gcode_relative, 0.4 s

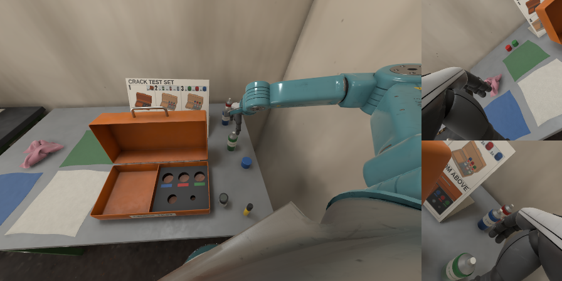R 487 -328 994, -1 0 -100, 94 -33 -1, 75, tips 15 2 125, 21 92 126, 4 92 125. L 426 583 1193, 0 0 -100, -97 26 0, 96, tips 15 12 123, 21 -106 124, 4 -106 125. Base. Head -26 49. Camera 123 -34 1407, 60 -29 -75, -43 -90 0

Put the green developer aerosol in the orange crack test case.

T1 G91 G1 X5.0 Y-2.5 Z-19.2 A0.0 B0.0 C0.0 S74.9
